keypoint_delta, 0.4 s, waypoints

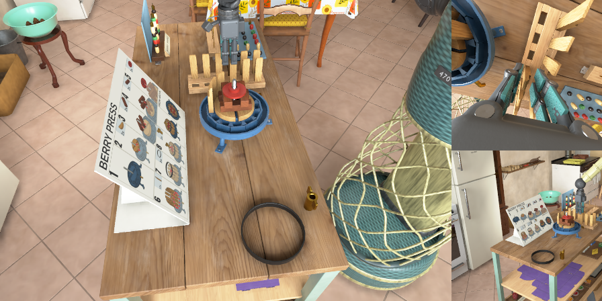R 2 592 903, 0 100 0, -12 0 99, 25. Base. Camera 726, -1 77 64, 100 1 0

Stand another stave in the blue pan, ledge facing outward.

R500515500500500501500500501 B500500500
